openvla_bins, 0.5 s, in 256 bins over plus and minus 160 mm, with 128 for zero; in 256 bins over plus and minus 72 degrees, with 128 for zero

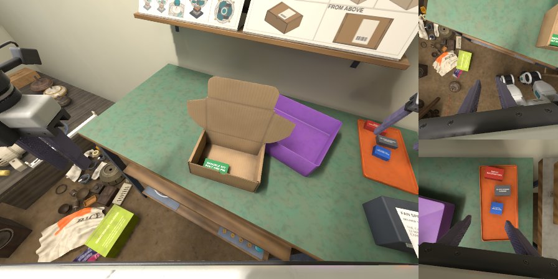R 583 -6 507, 11 49 87, 81 46 -36, 91. L -302 52 362, 0 62 79, 100 -1 0, 39. Base. Head 0 52. Camera 515, 0 -62 -78

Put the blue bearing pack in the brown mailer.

162 137 157 129 130 130 181 128 128 128 128 128 128 79 128 128 128 128 128
